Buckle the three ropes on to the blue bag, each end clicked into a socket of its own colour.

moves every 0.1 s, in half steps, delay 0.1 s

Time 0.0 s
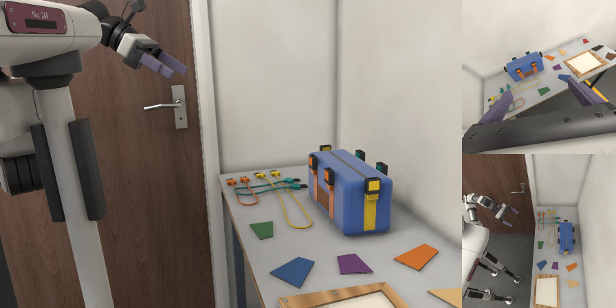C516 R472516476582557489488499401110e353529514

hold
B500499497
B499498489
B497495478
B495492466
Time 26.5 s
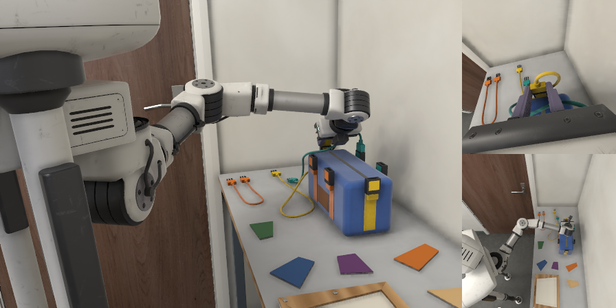C516 R566576531488557581599499516029e484534478

R500502500
R500498500
R500496500
hold
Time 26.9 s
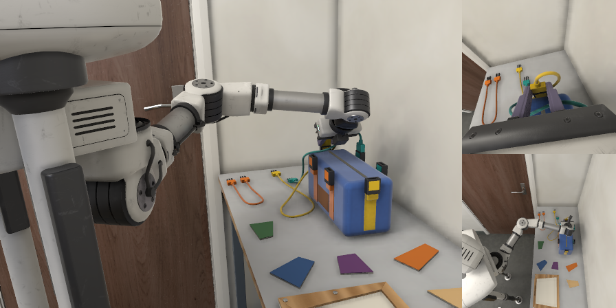C516 R566576531488558581599499516029e483534478

hold
R500498498500500500510
R500500498502500500509
hold
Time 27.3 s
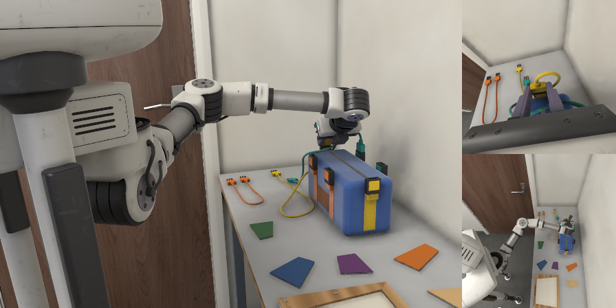C516 R566576531488559580599499516029e483533478

hold
hold
R500502500
hold
hold
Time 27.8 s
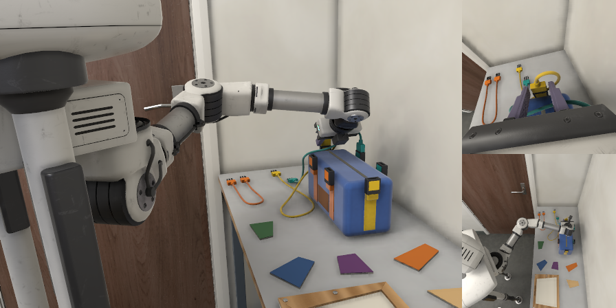C516 R566576531488558581599499516038e483533478

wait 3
R501490492
R502474484498502502500
R503452477497508510500
R499436478495516521508
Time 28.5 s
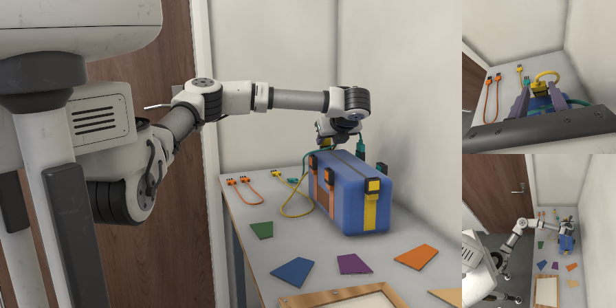C516 R566575530488558580599499516038e483532477

R493426491487530540500
R485424510481546557500
R474442534479556567500
R468466547479560569500e471490506
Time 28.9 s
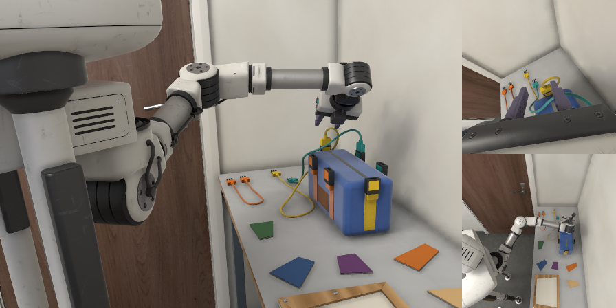C516 R565560527488562578597525495046e482523475

R465494555477564570500e470512514
R465516555477568570500
R466530551479570567500
R470538544479570567500
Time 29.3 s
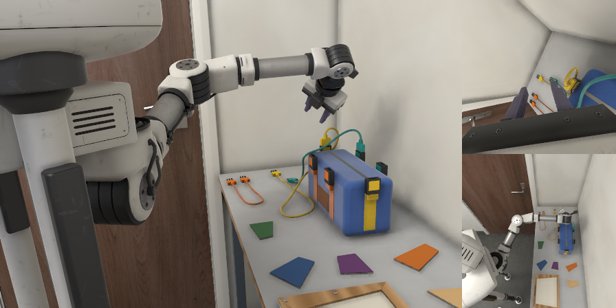C516 R558557537490569571563560451046e476522476

R473546540478572565500
R477550537478574563500
R478554535478576561500
R480556531478578559500
